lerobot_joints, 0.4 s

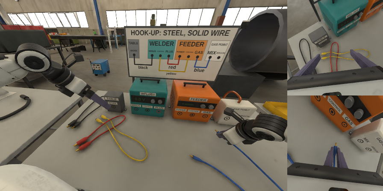R joints 102 41 -119 99 66 -51 21, 599 -204 68, 50 5 -86, 66 -67 34, 13. L joints 98 100 -75 129 93 -82 22, 389 400 237, 47 -7 -88, -15 -99 0, 128. Torso joints 359. Base. Head 26 35. Camera 150 38 527, 74 36 -57, 43 -90 0
{"right_j1.pos": 101.6, "right_j2.pos": 41.1, "right_j3.pos": -119.1, "right_j4.pos": 98.9, "right_j5.pos": 66.4, "right_j6.pos": -50.6, "right_j7.pos": 21.3, "right_grip.pos": 10, "left_j1.pos": 98.1, "left_j2.pos": 99.8, "left_j3.pos": -75.0, "left_j4.pos": 129.2, "left_j5.pos": 93.2, "left_j6.pos": -82.1, "left_j7.pos": 21.8, "left_grip.pos": 100, "t1.pos": 359.5, "forward.pos": 0.0, "left.pos": 0.0, "turn_left.pos": 0.0, "pan.pos": 25.6, "tilt.pos": 34.5}

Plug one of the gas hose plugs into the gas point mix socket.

{"right_j1.pos": 99.3, "right_j2.pos": 31.7, "right_j3.pos": -120.4, "right_j4.pos": 84.1, "right_j5.pos": 60.7, "right_j6.pos": -62.2, "right_j7.pos": 38.4, "right_grip.pos": 0, "left_j1.pos": 98.0, "left_j2.pos": 99.9, "left_j3.pos": -75.2, "left_j4.pos": 129.3, "left_j5.pos": 93.1, "left_j6.pos": -81.9, "left_j7.pos": 21.7, "left_grip.pos": 100, "t1.pos": 360.5, "forward.pos": 0.0, "left.pos": 0.0, "turn_left.pos": 0.0, "pan.pos": 25.6, "tilt.pos": 34.5}
